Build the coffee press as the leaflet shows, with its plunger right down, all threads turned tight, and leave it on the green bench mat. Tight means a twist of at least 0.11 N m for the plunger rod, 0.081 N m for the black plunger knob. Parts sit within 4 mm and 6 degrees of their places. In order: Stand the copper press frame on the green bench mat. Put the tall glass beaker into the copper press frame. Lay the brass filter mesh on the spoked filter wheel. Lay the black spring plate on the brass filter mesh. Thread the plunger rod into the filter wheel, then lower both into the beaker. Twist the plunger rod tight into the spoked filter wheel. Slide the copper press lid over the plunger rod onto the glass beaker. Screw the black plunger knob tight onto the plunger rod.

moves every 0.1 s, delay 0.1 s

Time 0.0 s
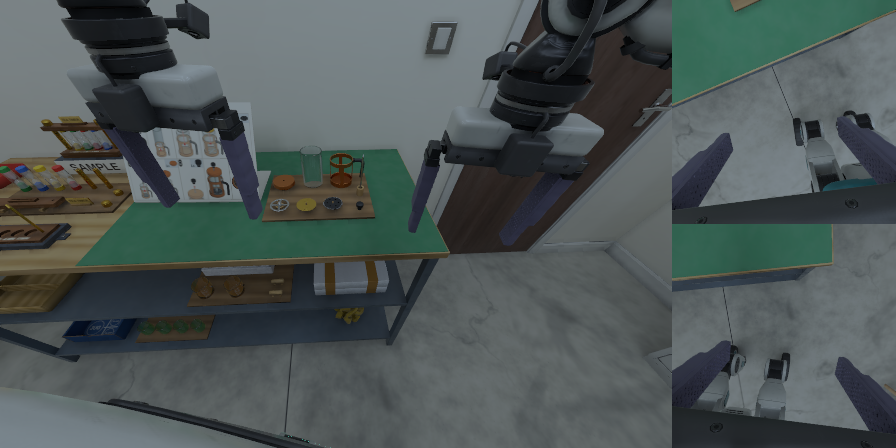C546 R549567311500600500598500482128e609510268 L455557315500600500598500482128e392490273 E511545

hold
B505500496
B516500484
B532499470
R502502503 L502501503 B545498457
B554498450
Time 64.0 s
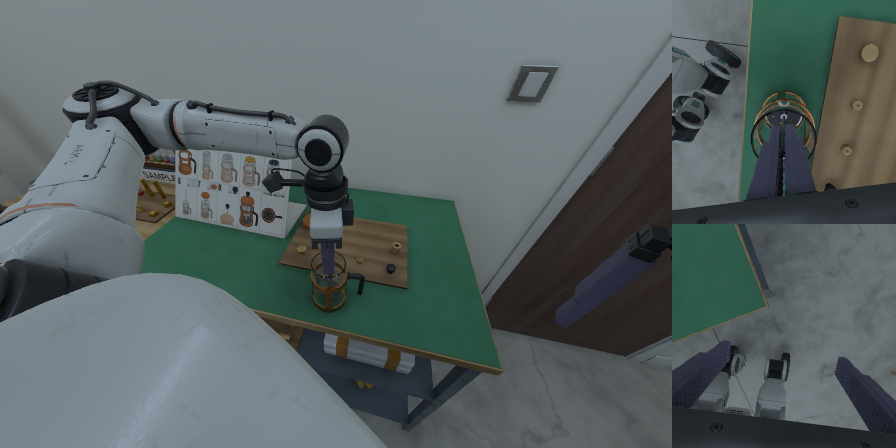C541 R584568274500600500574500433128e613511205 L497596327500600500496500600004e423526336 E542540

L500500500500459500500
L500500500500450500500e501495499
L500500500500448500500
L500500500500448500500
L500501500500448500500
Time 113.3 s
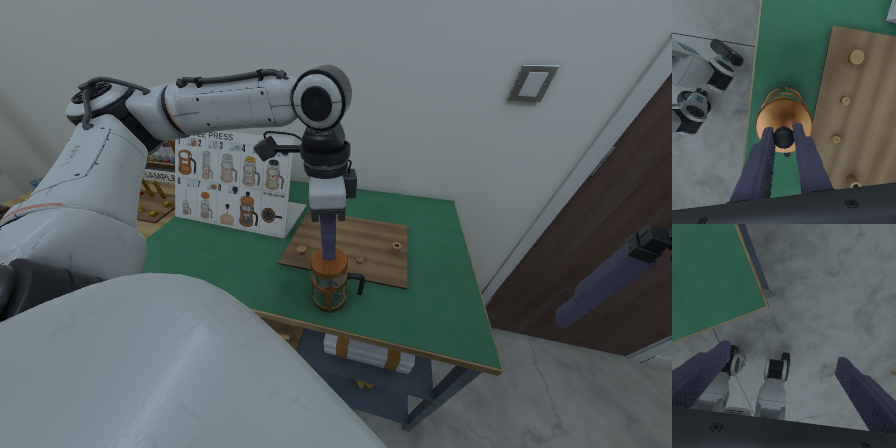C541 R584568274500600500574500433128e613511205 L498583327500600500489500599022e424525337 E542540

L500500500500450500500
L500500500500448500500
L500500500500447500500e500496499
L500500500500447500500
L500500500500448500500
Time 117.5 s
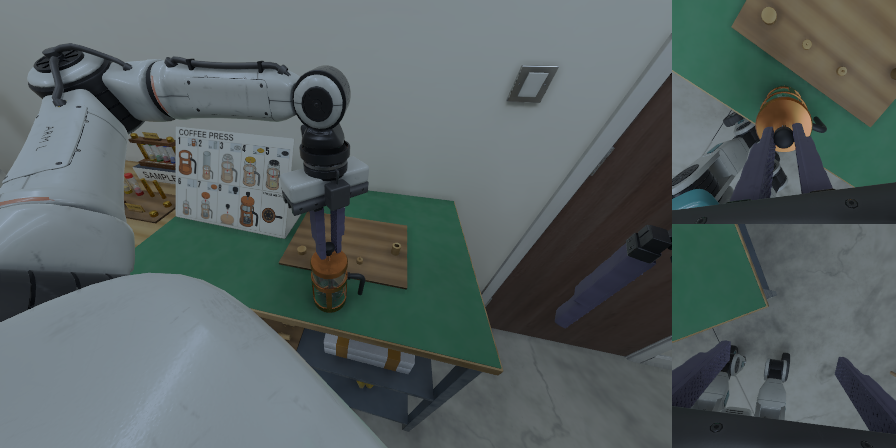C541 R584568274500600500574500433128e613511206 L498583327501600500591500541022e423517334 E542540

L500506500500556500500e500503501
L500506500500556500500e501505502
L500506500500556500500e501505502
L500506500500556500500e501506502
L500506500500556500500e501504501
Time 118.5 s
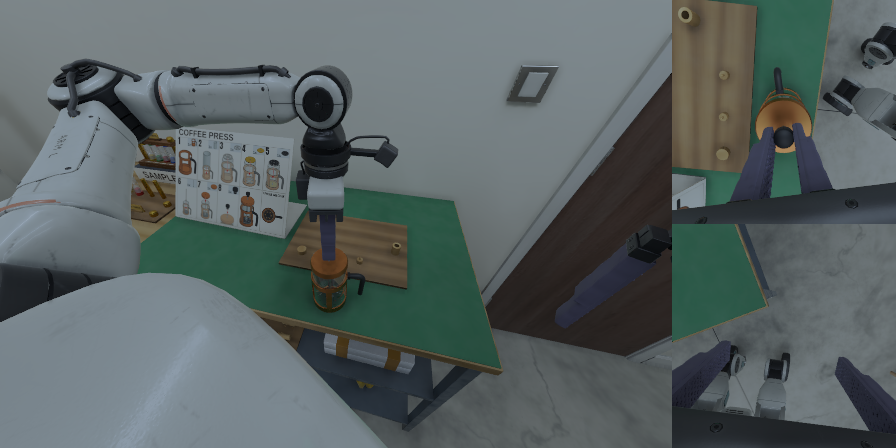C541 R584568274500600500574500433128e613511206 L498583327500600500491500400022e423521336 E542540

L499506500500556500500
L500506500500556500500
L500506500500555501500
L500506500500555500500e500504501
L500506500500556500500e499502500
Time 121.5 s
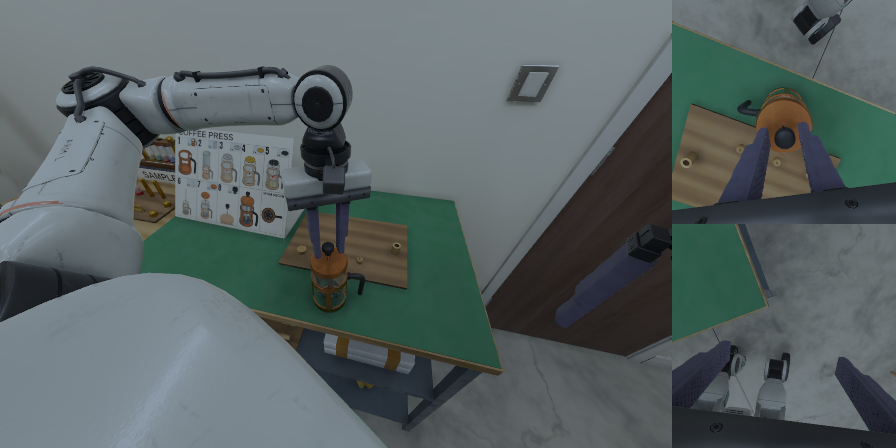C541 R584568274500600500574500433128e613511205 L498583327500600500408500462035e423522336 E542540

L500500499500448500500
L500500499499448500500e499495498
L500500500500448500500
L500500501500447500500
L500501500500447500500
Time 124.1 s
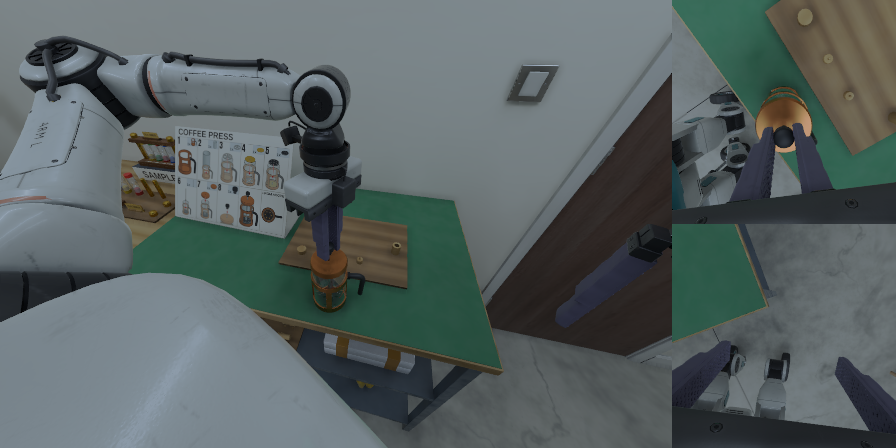C541 R584568274500600500574500433128e613511205 L498583327501600500562499579022e422514333 E542540

L500503500500508500500
L500505500500518500500
L500506500500534500500
L500507500499548501500e501505503
L500507500499554501500e501503502
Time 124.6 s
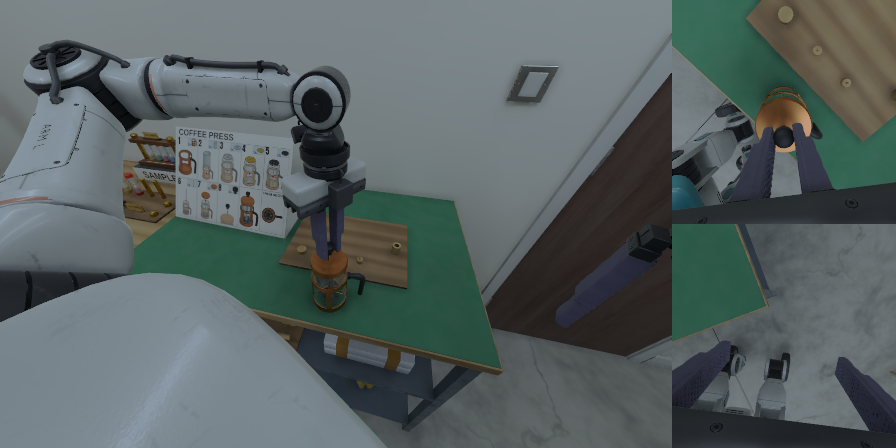C541 R584568274500600500574500433128e613511206 L498583327501600501582499558022e422516334 E542540

L500508500500555500500e500504501
L500509500500556500500
L499510500499556501500
L499510500499555501500
L500511500499555500500e500506502
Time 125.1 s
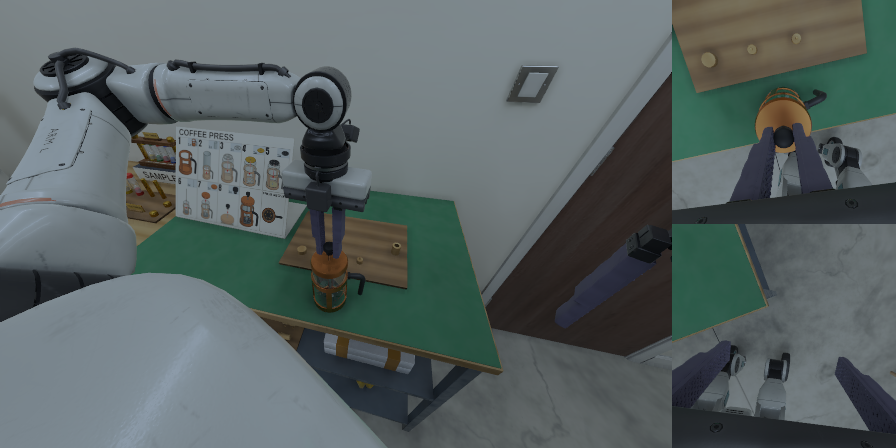C541 R584568274500600500574500433128e613511206 L498583327500600500592500460022e423518335 E542540

L500511500500556501500e501504502
L500512500500556501500e501505502
L500512500499556501500e501506502
L499512500499556501500e500506502
L499512499499556501500e500506502
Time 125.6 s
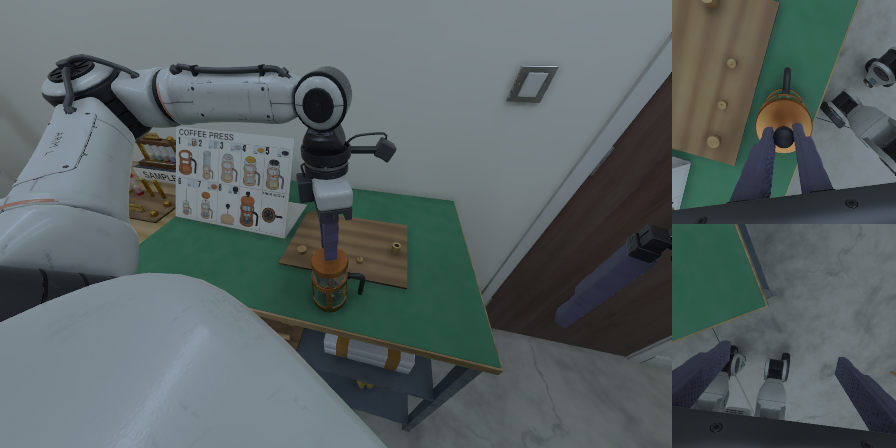C541 R584568274500600500574500433128e613511206 L498583328500600501512501401022e423519335 E542540

L500512499499556501500e501505502
L500512499499556501500
L500512499499556501500
L499512499499556501500
L499512499499556501500e500504501
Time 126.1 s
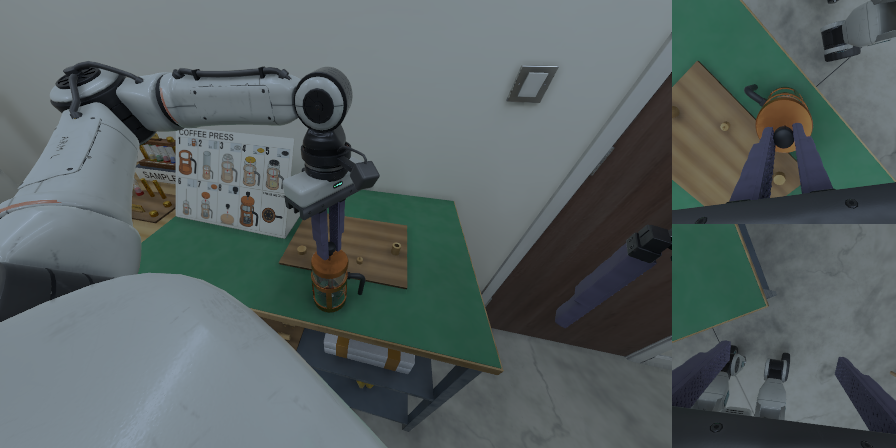C541 R584568274500600500574500433128e613511206 L498583328500600501420501440022e423521336 E542540

L499512498499556501500
L498512498499556501500
L498512499499556501500
L498512498499557501500e500506501
L498512499499557501500e500505501
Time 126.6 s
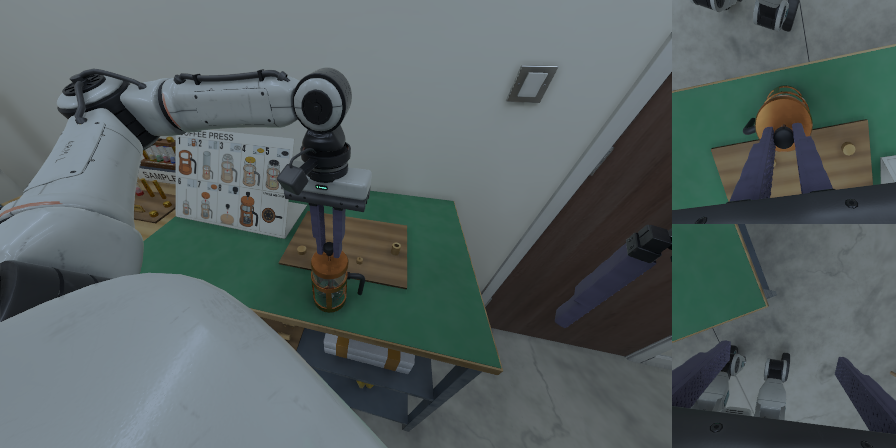C541 R584568274500600500574500433128e613511206 L498583328501600501408500538022e423523337 E542540

L498512499499556502500e500503501
L498512499500556502500
L498512500500552501500
L498512500499533501500
hold
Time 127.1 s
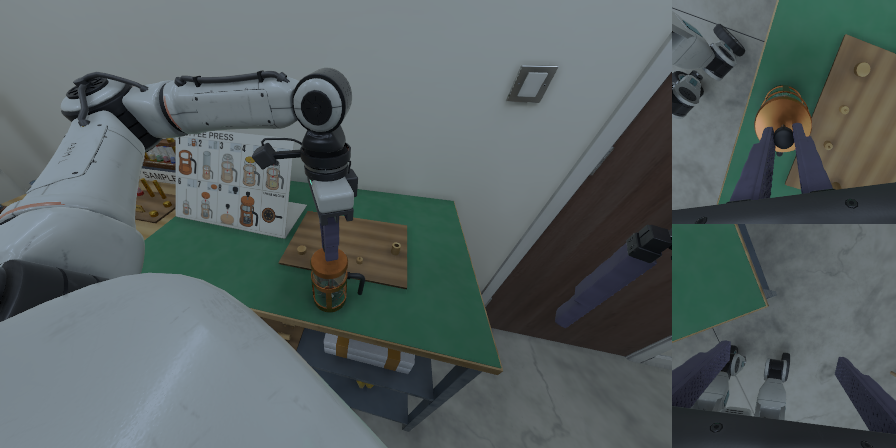C541 R584568274500600500574500433128e613511206 L498583328501600502484499599022e423524337 E542540

L498512499499503501500
hold
L498511499499501501514
L498506499
L498500499498501502524
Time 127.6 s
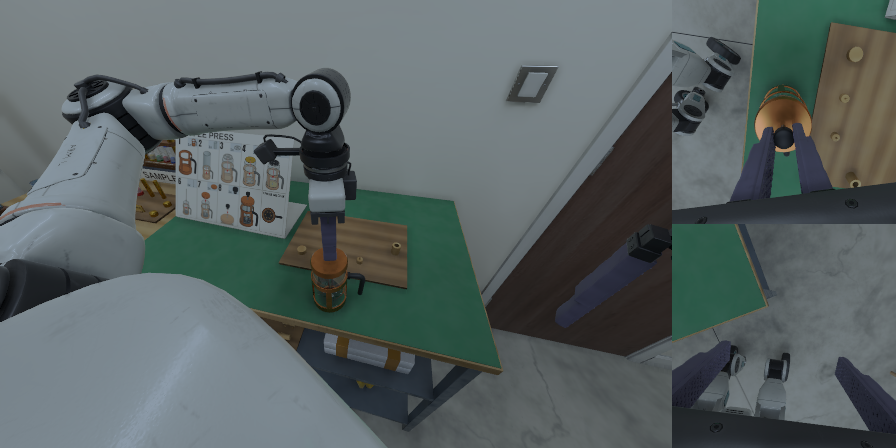C541 R584568274500600500574500433128e613511206 L498583328502600502494498600022e423525337 E542540

L498499499
hold
L500499500
L500498501
L500490500500496500500
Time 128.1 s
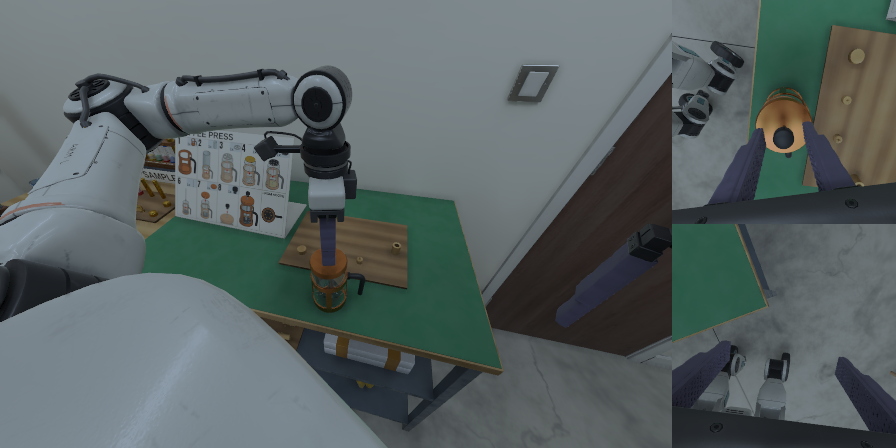C541 R584568274500600500574500433128e613511205 L498583327500600500495500600046e424524337 E542540

L501480500501492500500
L501473503500489500500
L502472509500487500516e503487498
L504481520500486500500
L507490530500485500534
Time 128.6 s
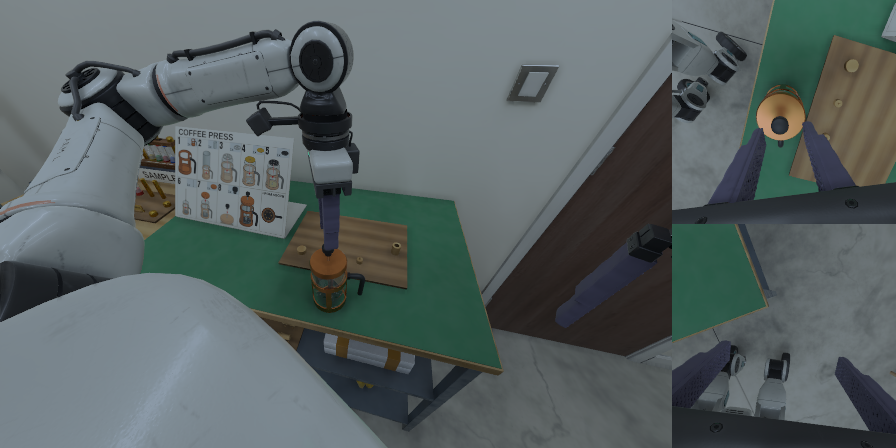C541 R584568274500600500574500433128e613511205 L498572329500600500479500598046e425520336 E542540

L509497539500485500500
L509499542500485500510
L507500535501488500500
L505500525501491500500
L504500516501495500500e504495500
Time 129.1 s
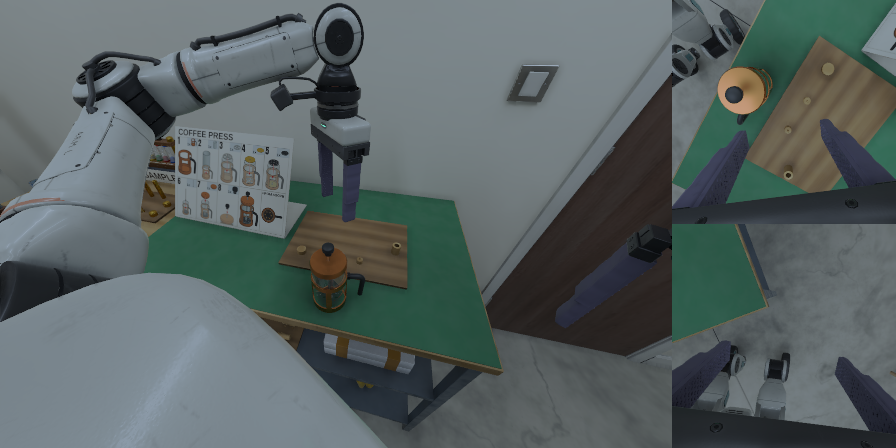C541 R584568274500600500574500433128e613511205 L502569348500600500454500589088e430519337 E542540

L502500509501497500500e503497500
L501500504e501499500
L500501501500500500503
L500500500
hold
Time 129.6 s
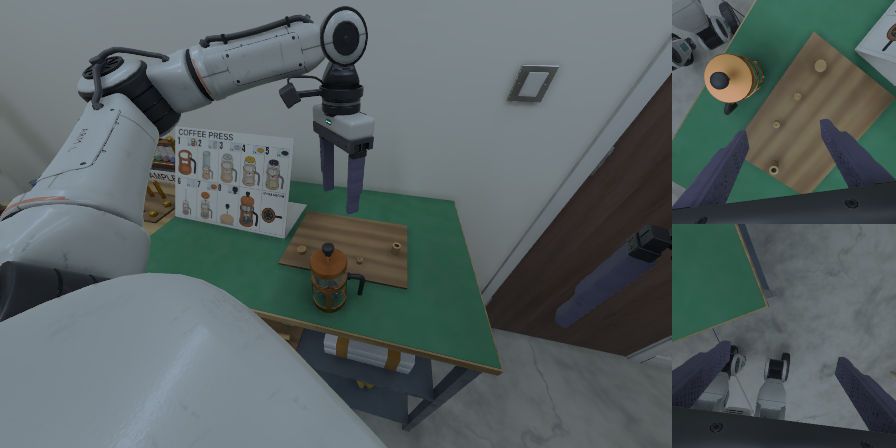C541 R584568274500600500574500433128e613511205 L503569353500600500449500586088e431518338 E542540

hold
hold
hold
hold
hold
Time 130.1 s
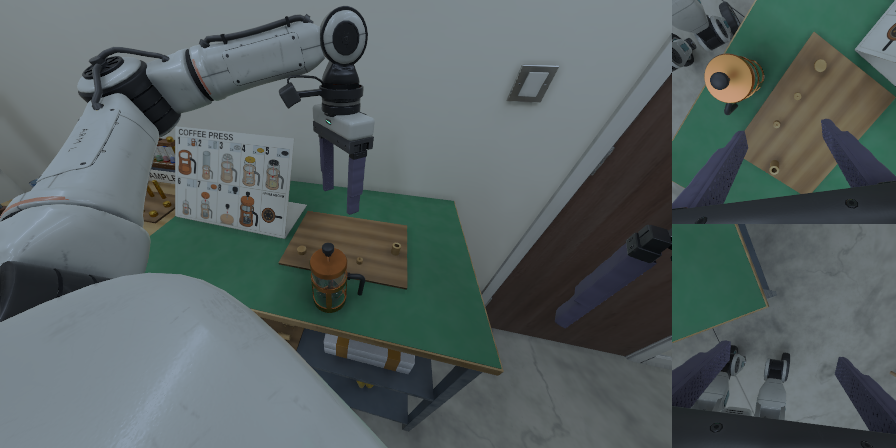C541 R584568274500600500574500433128e613511205 L503569353500600500449500586091e431518338 E542540

hold
hold
hold
hold
hold
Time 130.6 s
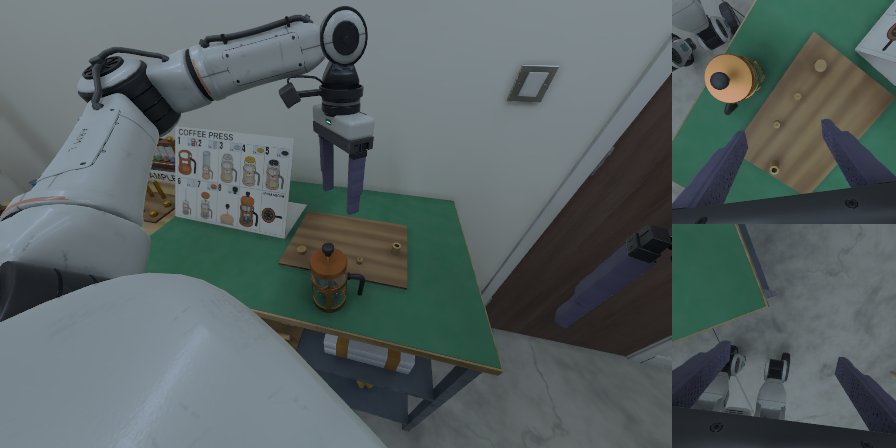C541 R584568274500600500574500433128e613511205 L503569353500600500449500586091e431518338 E542540

done
